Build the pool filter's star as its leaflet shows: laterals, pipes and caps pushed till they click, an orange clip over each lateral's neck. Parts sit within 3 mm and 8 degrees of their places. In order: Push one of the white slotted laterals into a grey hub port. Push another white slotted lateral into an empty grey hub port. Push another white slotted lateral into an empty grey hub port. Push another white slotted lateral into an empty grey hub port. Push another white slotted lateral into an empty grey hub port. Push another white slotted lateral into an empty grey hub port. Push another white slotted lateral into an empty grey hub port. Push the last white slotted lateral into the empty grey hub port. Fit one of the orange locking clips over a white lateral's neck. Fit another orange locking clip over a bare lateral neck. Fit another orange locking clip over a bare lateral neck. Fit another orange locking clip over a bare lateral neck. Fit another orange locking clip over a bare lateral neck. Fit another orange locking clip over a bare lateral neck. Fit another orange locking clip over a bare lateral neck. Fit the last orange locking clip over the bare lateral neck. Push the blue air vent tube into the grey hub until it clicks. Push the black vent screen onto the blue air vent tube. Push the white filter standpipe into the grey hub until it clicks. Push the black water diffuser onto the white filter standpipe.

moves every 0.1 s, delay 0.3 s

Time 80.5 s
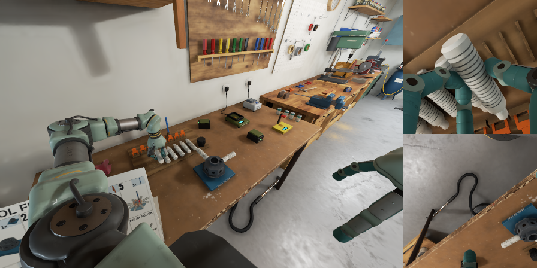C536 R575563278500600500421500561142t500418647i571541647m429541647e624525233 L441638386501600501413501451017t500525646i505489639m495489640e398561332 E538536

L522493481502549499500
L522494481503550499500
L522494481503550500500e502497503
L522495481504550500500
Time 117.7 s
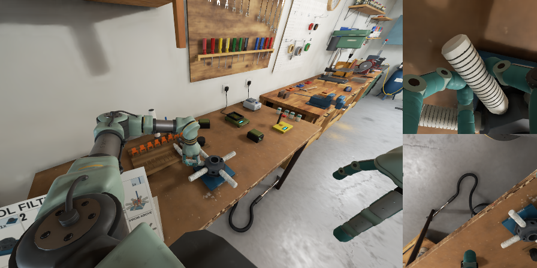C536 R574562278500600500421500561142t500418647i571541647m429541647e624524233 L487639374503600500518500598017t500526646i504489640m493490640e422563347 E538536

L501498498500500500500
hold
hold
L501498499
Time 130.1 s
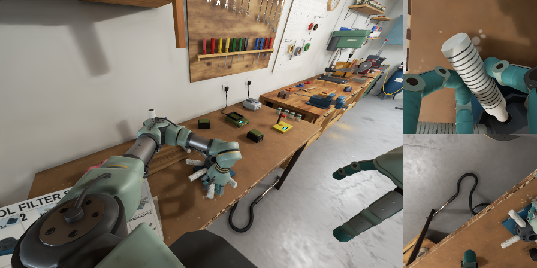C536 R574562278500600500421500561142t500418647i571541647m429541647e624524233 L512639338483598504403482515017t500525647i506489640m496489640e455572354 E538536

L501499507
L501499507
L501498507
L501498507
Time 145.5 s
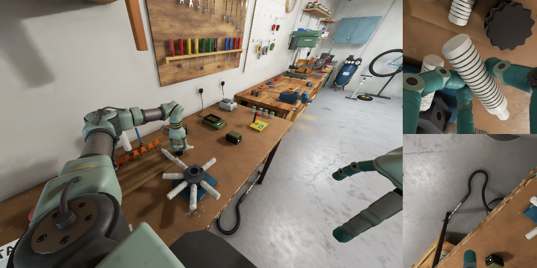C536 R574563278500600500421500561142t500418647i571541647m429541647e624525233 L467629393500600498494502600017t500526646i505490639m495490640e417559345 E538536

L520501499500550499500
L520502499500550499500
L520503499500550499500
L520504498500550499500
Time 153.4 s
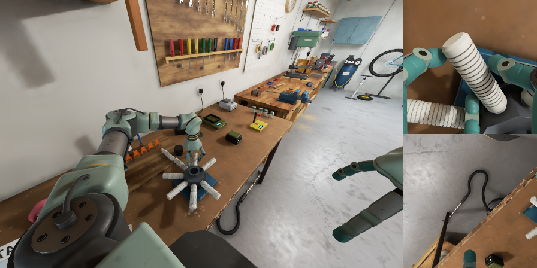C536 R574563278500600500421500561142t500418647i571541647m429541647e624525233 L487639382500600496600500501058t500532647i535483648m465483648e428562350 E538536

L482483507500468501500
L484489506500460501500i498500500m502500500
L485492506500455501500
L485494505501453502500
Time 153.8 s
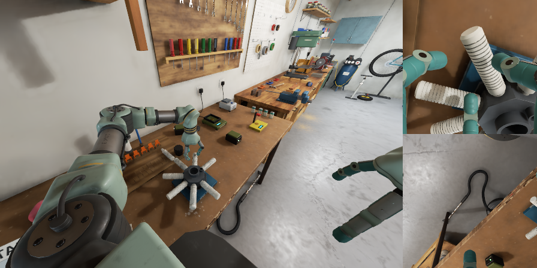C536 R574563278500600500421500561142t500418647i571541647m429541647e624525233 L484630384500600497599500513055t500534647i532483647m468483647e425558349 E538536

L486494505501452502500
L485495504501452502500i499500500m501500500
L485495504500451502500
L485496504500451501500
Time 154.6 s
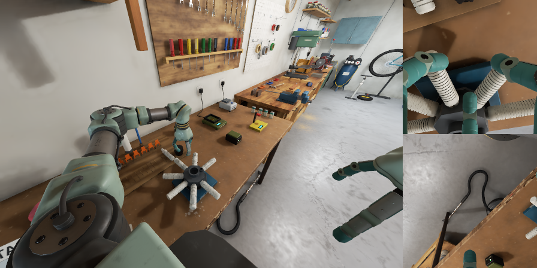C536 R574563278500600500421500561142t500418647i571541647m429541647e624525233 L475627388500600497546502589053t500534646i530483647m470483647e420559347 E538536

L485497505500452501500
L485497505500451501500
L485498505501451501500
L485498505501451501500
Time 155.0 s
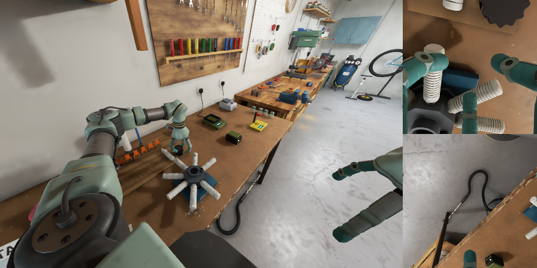C536 R574563278500600500421500561142t500418647i571541647m429541647e624525233 L470627390500600498497502600053t500534646i530483647m470483647e418560345 E538536

L485499504501451501500
L486499505501451501500
L486500505500452501500
L486500505500452501500
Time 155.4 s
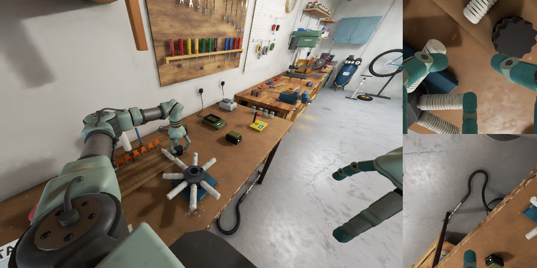C536 R574563278500600500421500561142t500418647i571541647m429541647e624525233 L466627392500600498449502586053t500534646i530483647m470483647e415561344 E538536

L485501505500452501500e498499499
L485501504501451501500e498500499
L485502504501451501500
L486502504501451500500
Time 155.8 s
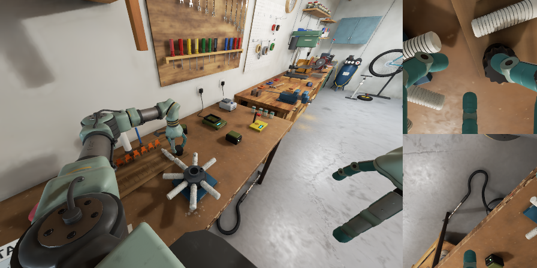C536 R574563278500600500421500561142t500418647i571541647m429541647e624525233 L462627394500600498414501551053t500534646i530483647m470483647e414562343 E538536

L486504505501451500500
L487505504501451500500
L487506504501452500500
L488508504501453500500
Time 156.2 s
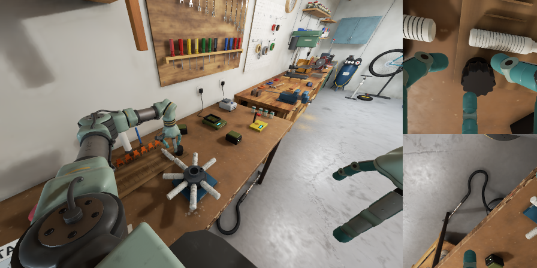C536 R574563278500600500421500561142t500418647i571541647m429541647e624525233 L457628396500600499400500503053t500534646i530483647m470483647e412562342 E538536

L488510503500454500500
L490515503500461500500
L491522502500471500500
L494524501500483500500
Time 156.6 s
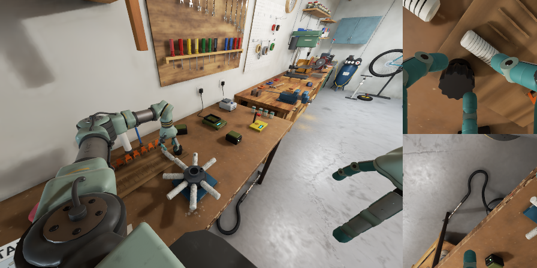C536 R574563278500600500421500561142t500418647i571541647m429541647e624525233 L453631398500600500411500454053t500534646i530483647m470483647e411563341 E538536

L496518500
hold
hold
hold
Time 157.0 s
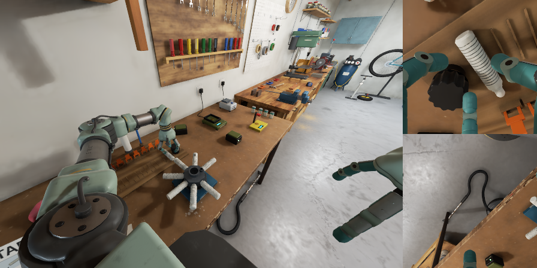C536 R574563278500600500421500561142t500418647i571541647m429541647e624525233 L451637399500600499429500430053t500534646i530483647m470483647e411566341 E538536

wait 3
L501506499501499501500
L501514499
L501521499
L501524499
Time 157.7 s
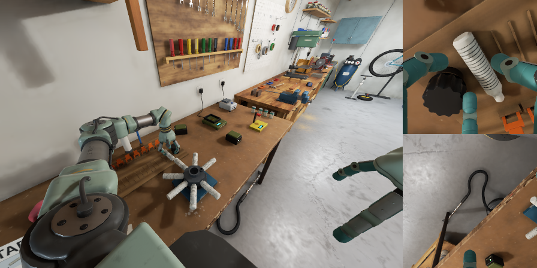C536 R574563278500600500421500561142t500418647i571541647m429541647e624525233 L450639399500600500430500429053t500534646i530483647m470483647e411567341 E538536

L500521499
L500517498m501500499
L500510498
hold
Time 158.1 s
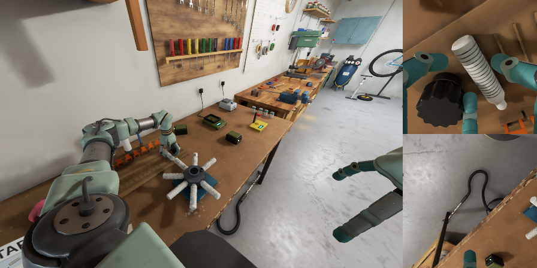C536 R574563278500600500421500561142t500418647i571541647m429541647e624525233 L450644399500600500430500428052t500534646i530483647m470483647e412569341 E538536

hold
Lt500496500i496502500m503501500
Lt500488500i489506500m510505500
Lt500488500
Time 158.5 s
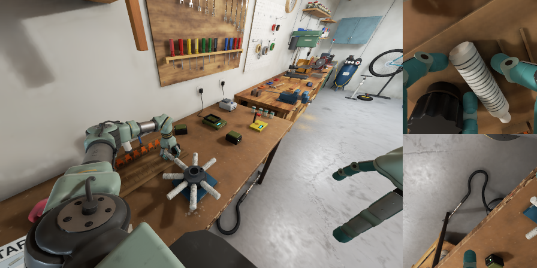C536 R574563278500600500421500561142t500418647i571541647m429541647e624525233 L450649399500600500430500428052t500534646i530483647m471484646e413571341 E538536

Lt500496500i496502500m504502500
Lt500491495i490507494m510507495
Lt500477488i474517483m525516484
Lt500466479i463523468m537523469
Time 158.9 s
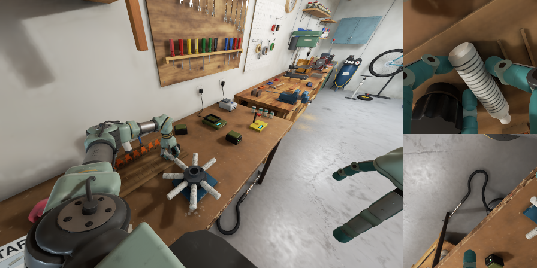C536 R574563278500600500421500561142t500418647i571541647m429541647e624525233 L450649399500600500430500428037t500527647i523486647m477486647e413571341 E538536

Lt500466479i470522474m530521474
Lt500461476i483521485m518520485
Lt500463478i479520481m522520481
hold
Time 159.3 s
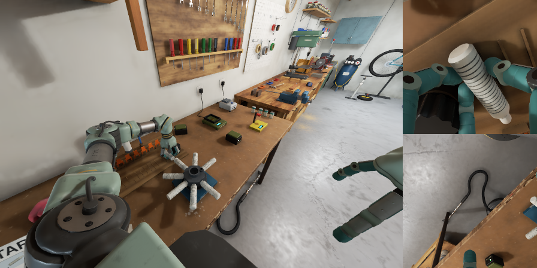C536 R574563278500600500421500561142t500418647i571541647m429541647e624525233 L450649399500600500430500428017t500526646i505489639m493489639e413571341 E538536

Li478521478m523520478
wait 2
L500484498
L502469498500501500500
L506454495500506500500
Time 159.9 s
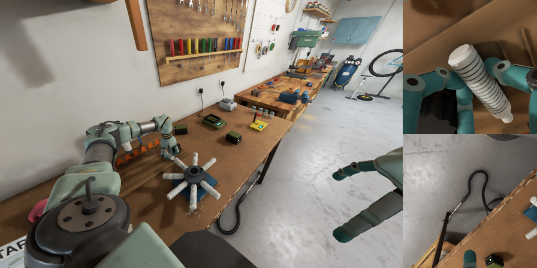C536 R574563278500600500421500561142t500418647i571541647m429541647e624525233 L450649399500600500430500428017t500525646i504489639m494489639e413571341 E538536

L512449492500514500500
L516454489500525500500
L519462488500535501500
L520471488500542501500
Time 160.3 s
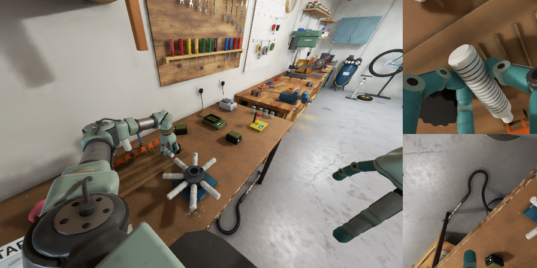C536 R574563278500600500421500561142t500418647i571541647m429541647e624525233 L451641399500600500429500430017t500525646i504489639m494489639e412569341 E538536

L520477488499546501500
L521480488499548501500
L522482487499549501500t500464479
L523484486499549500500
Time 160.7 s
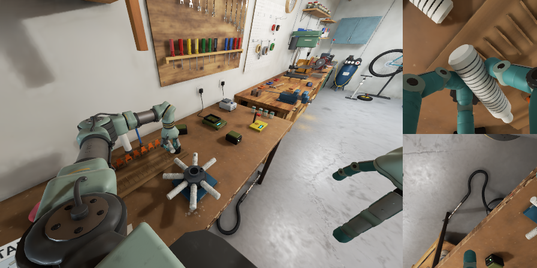C536 R574563278500600500421500561142t500418647i571541647m429541647e624525233 L457630396499600501409499458017t500525646i504489639m494489639e411564341 E538536

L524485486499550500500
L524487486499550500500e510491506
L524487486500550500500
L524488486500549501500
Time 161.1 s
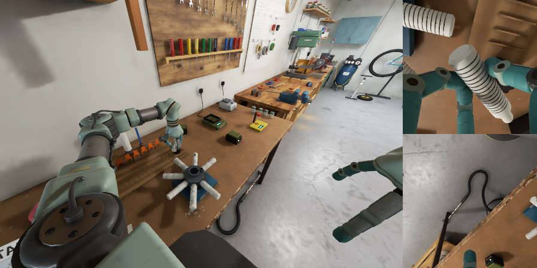C536 R574563278500600500421500561142t500418647i571541647m429541647e624525233 L463625392499600500400499507017t500525646i504489639m494490639e413562343 E538536

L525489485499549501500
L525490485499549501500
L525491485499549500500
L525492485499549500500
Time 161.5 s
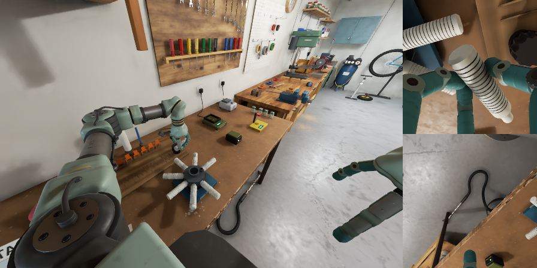C536 R574563278500600500421500561142t500418647i571541647m429541647e624525233 L470622389498600500417498556017t500525646i504489639m494490639e415559344 E538536

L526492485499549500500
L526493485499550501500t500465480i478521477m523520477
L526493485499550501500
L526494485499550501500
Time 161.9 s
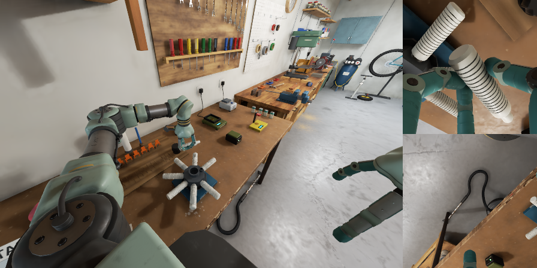C536 R574563278500600500421500561142t500418647i571541647m429541647e624525233 L478619385498600500455499589017t500525646i504489639m494490639e419558346 E538536

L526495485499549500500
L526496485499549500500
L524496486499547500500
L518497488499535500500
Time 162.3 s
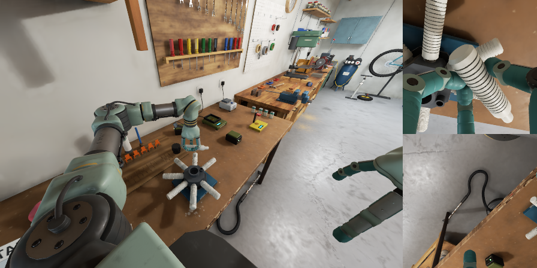C536 R574563278500600500421500561142t500418647i571541647m429541647e624525233 L486618381497600500505500600017t500526646i504489639m494490639e424556348 E538536

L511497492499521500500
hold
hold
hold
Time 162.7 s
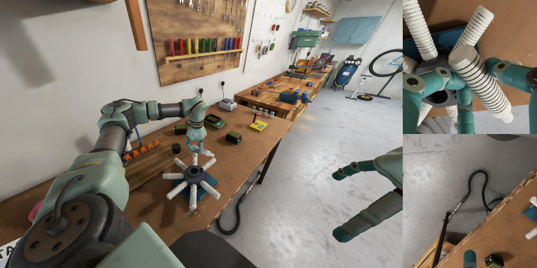C536 R574563278500600500421500561142t500418647i571541647m429541647e624525233 L492617377497600500548501588017t500526646i504489639m494490639e428554350 E538536

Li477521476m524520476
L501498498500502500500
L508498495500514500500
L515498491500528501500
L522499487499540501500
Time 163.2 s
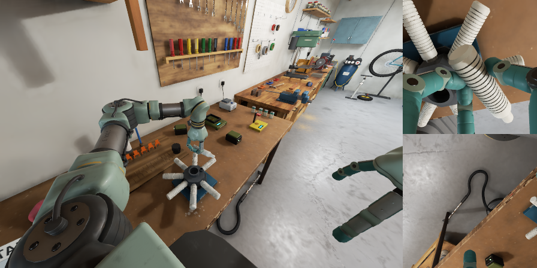C536 R574563278500600500421500561142t500418647i571541647m429541647e624525233 L493617377497600500552502585017t500526646i504489639m494490639e429554350 E538536

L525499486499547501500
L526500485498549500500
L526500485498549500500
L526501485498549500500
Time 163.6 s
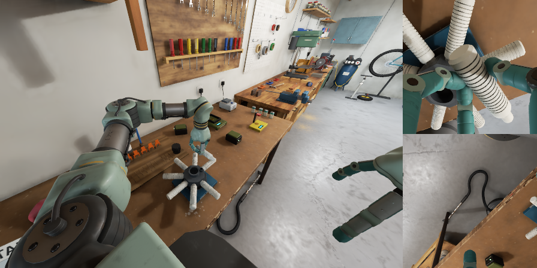C536 R574563278500600500421500561142t500418647i571541647m429541647e624525233 L497617375497600500573502568017t500526646i504489639m494490639e432553351 E538536

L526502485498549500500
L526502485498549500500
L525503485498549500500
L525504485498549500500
